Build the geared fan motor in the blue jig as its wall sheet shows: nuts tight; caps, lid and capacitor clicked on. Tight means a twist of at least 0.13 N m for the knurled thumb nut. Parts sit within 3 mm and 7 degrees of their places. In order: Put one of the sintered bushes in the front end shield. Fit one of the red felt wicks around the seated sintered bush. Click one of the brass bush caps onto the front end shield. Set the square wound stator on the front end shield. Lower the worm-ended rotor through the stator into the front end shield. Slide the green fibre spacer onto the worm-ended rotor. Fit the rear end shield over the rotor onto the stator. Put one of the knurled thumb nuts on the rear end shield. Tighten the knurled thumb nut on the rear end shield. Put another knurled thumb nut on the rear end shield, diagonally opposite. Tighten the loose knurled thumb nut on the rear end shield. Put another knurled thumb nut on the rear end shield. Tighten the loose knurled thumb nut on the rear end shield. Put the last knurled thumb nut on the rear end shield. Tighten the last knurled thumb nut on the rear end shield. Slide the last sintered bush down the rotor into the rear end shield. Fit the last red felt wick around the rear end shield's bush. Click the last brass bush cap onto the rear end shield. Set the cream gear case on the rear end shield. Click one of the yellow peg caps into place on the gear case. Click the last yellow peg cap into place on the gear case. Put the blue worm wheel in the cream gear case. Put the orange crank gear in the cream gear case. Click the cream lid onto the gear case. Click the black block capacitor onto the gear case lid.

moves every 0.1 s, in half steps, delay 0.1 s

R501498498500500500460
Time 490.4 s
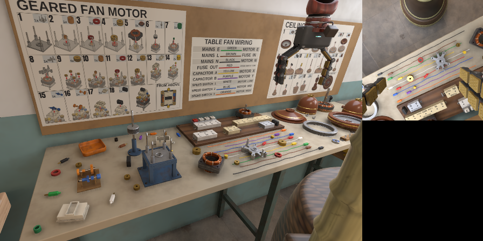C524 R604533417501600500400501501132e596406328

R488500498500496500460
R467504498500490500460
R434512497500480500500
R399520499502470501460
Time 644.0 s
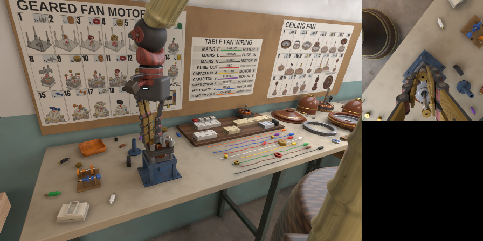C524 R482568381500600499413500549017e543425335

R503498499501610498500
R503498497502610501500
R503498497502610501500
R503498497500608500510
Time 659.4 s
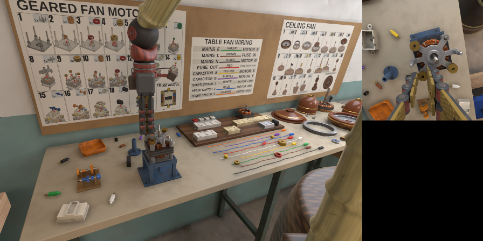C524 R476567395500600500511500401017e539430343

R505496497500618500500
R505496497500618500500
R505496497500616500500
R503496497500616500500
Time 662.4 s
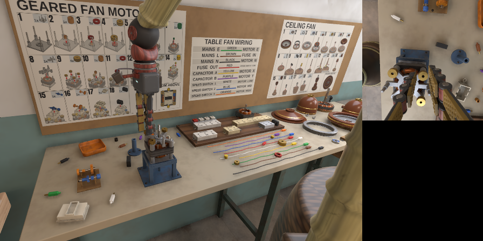C524 R476567395500600500440500580024e539430343

R503488499500384500500
R503492499500384500500
R503494499500384500500
R503496499500384500500
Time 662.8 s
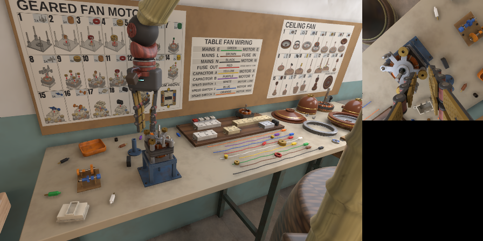C524 R476565395500600500401500510024e540430342

R501496498500384500500
R501496498500384500500
R501496498500382500500
R503496499499382502500
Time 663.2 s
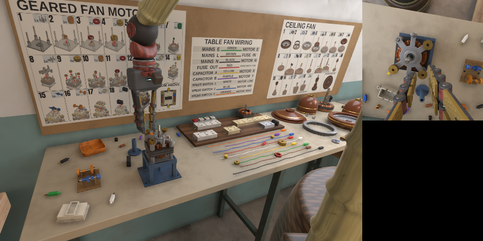C524 R475565395501600500426500433024e539430342

R503496499499384502500
R503496499502384501500
R501498496502384501500
R501500496500384500500
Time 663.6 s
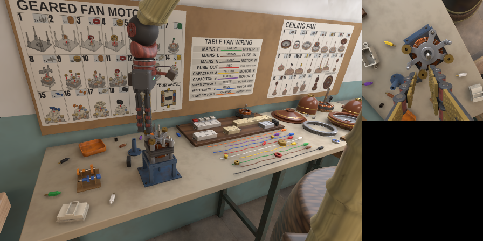C524 R475565395500600500501500400024e540430342

R503502497500384500500
R503502499500384500500
R503504497500386500488
R503502497500402500500
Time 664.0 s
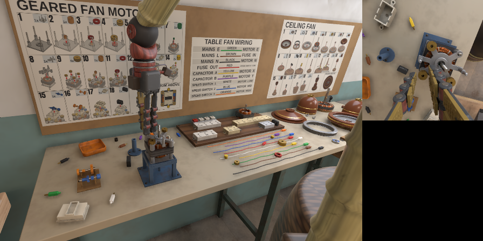C524 R475566395501600500575499434024e539430343

R503500497499428502500
R503498499501484503500
R503496499502542501500
R503496499500584500500
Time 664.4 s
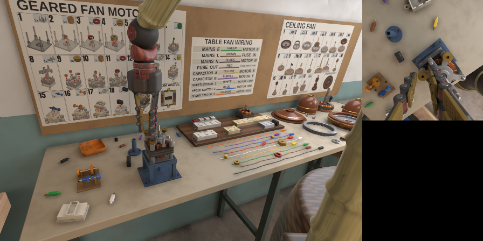C524 R476567395500600500597500476021e539431343

R503496499500606500500
R503496499500614500500
R503496499500616500500
R503496499500618500490
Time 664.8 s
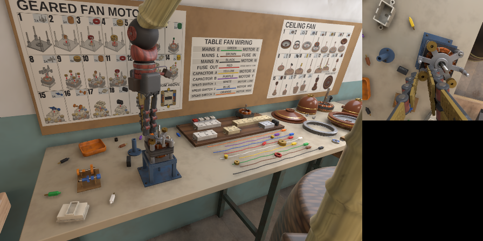C524 R476567395500600500560500420018e539431343

R504496499500618500500
R505496497500616500500
R503496497500616500500
R503496497500616500500
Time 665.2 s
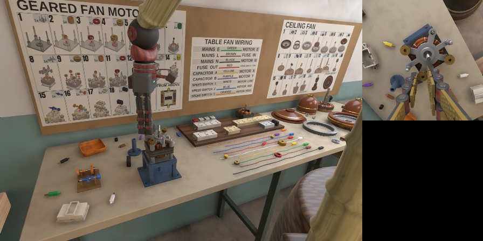C524 R476567395500600500479500402018e539431343

R503496497500616500500
R503496497500616500500
R503496497500616500500
R503496497500618500500
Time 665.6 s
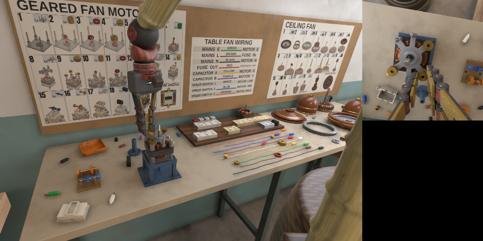C524 R476567395500600500413501450017e539431343

R503496497500618500500
R503496497500616500500
R503496497500616500500
R503496497500616500500
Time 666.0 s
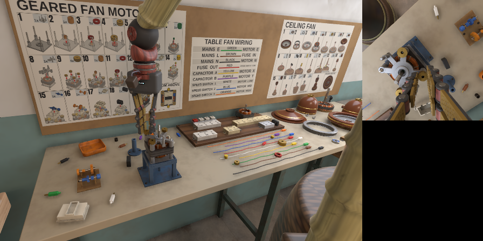C524 R476568395501600500405500531017e539431343

R503496497500614500510
R503496497500598500507
R503496497500576500500
R503496497500544500500
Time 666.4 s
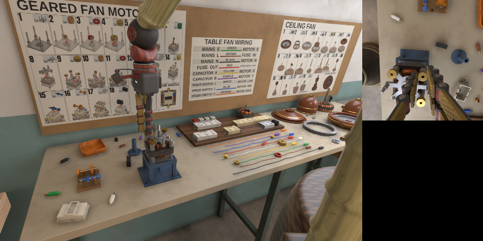C524 R476568395501600500456500590017e539431343

hold
hold
hold
hold
hold
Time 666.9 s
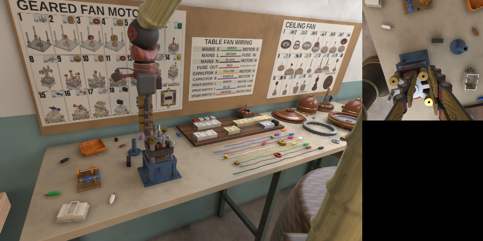C524 R476568395501600500474500596024e539431343

hold
R503496499500472500500
R503494499500442500500
R501492498499412502500
R501488498499394502500
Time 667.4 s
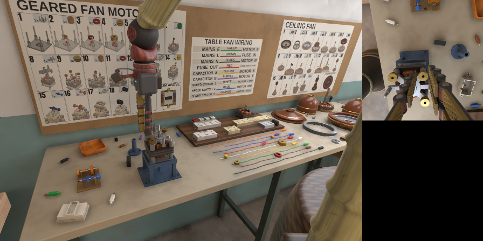C524 R476567395501600500455500589024e539431343

R503488499500386500500
R503488499502384501500
R501492498500384500500
R501494498500384500500
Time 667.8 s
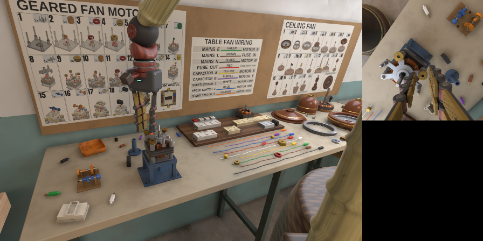C524 R476566395500600500405500531024e540430342

R502496501500384500500
R503496499500384500500
R503496499500384500500
R501496498500382500500
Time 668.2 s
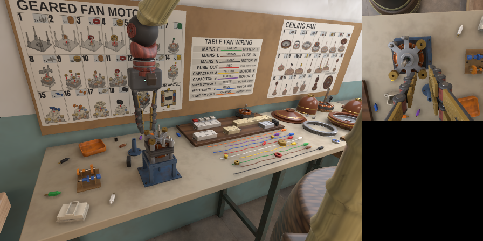C524 R476566395501600500414500450024e540430342

R501496498500382500500
R501496498500384500500
R503496499499384502500
R503496499499384502500
